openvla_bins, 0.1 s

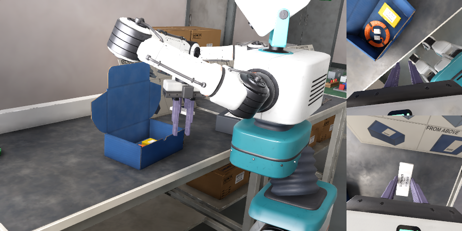R 43 -29 1710, -7 95 31, 70 -17 70, 44. L 26 51 1191, -7 95 30, 97 -1 25, 30. Base. Camera 1350, 7 -95 -30

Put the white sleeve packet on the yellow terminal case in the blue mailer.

126 128 110 128 127 127 66 128 128 128 128 128 128 60 128 128 128
